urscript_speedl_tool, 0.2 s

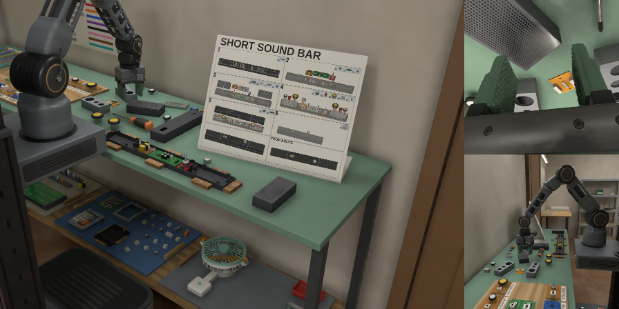R -348 624 1647, -3 100 3, -77 -1 -64, 57. Base. Camera 695, 2 46 89, 100 -4 0

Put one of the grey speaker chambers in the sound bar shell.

speedl(in_tool([-0.218, -0.087, 0.012, 0.01, 0.10, 0.15]), a=5)
rq_move(101)
set_base([0.000, 0.000, 0.00])
